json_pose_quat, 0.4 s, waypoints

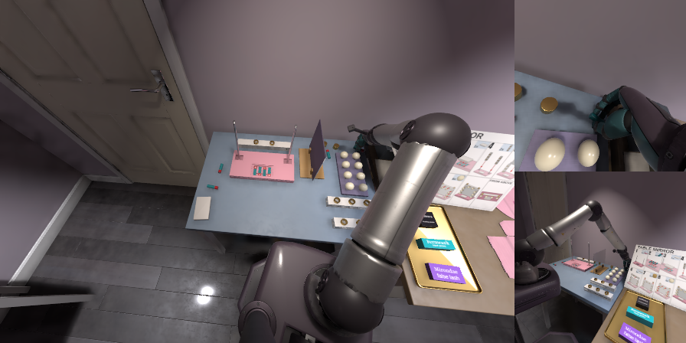R 732 -68 32, 0 0 -100, 100 -7 0, 9, tips 15 35 125, 24 59 125, 6 58 126, -10 40 63, -21 39 57. Base. Camera 8 178 746, 49 19 -85, 36 -93 0
{"arm": {"position": [0.732, -0.068, 0.032], "rotation": [0.002, 0.733, 0.680, -0.001], "gripper": 0.009, "thumb": [0.015, 0.035, 0.125], "index": [0.024, 0.059, 0.125], "middle": [0.006, 0.058, 0.126], "ring": [-0.010, 0.040, 0.063], "little": [-0.021, 0.039, 0.057]}, "base": [0.000, 0.000, 0.000]}

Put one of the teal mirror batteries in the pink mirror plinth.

{"arm": {"position": [0.684, -0.014, 0.128], "rotation": [0.013, 0.824, 0.567, 0.013], "gripper": 0.000, "thumb": [0.016, 0.051, 0.119], "index": [0.023, 0.051, 0.122], "middle": [0.005, 0.050, 0.122], "ring": [-0.010, 0.040, 0.059], "little": [-0.021, 0.040, 0.054]}}
